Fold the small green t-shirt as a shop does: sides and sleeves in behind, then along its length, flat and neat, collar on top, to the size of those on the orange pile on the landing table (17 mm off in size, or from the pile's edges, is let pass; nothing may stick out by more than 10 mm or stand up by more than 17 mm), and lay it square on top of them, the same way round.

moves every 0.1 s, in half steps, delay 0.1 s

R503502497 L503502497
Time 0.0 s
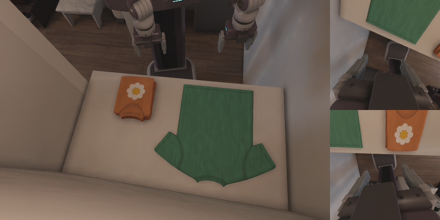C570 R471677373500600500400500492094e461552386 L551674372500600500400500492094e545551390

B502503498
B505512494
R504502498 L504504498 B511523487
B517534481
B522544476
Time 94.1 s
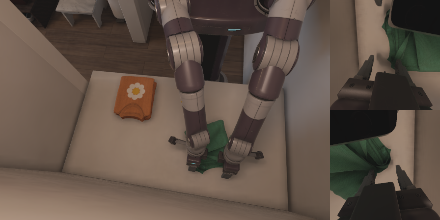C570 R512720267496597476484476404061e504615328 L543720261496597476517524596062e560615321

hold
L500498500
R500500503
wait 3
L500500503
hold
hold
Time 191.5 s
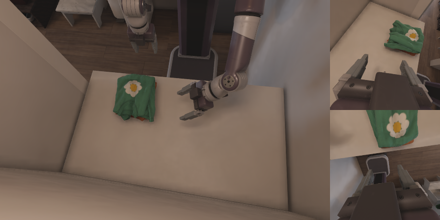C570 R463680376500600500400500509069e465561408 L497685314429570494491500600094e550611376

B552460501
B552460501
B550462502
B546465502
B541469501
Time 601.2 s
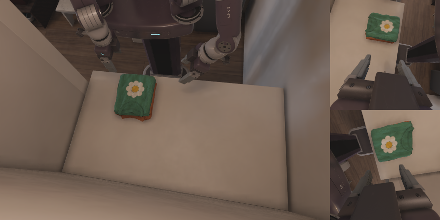C570 R435673361500600500487500401079e421563403 L501676349442582505512503599079e525566373

hold
hold
hold
hold
hold
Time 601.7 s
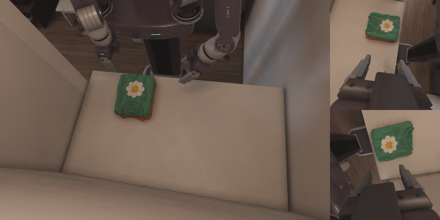C570 R435673361500600500487500401079e421563403 L501676349443582504512504599079e525566373

hold
hold
hold
hold
hold
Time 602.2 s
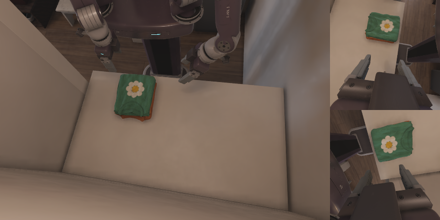C570 R435673361500600500487500401079e421563403 L501676349443582504512504599079e525566373

done
